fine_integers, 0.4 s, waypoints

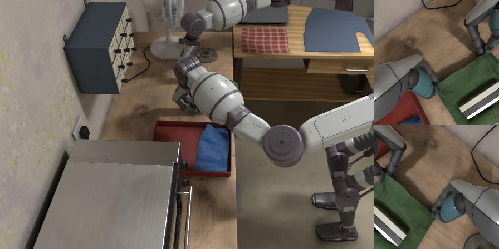R 803 -228 850, -52 4 -85, 85 18 -50, 0, tips 20 49 153, 30 63 155, 6 59 154. L 797 -27 853, -52 -5 -85, -85 16 51, 0, tips 20 -47 153, 31 -61 155, 7 -60 154. Base. Camera 700 984 1855, 9 -67 -74, -100 -9 -4
80325,-22825,84954,-17191,-20350,4306,0,1997,4894,15331,2996,6254,15484,632,5906,15357,79680,-2720,85341,17333,-20144,-4271,0,2032,-4714,15334,3086,-6120,15453,657,-5966,15447,0,0,0

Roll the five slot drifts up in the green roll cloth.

81306,-22854,84957,-17208,-20373,4313,38,2398,7191,14443,2881,4644,14830,672,5363,15069,80597,-2672,85320,17336,-20161,-4266,0,2362,-7025,14483,2878,-4582,14784,689,-5292,15088,-8,1,1
